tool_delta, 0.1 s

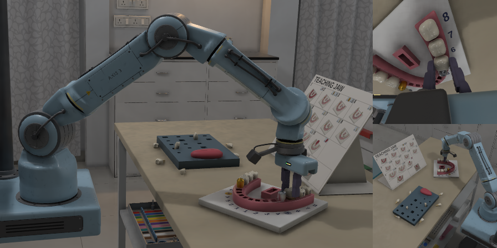R 255 431 1211, 2 100 0, 51 -1 -86, 26. Base. Camera 494, 1 23 97, 100 -3 0

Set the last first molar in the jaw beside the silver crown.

R500499504500500500496 B500500500
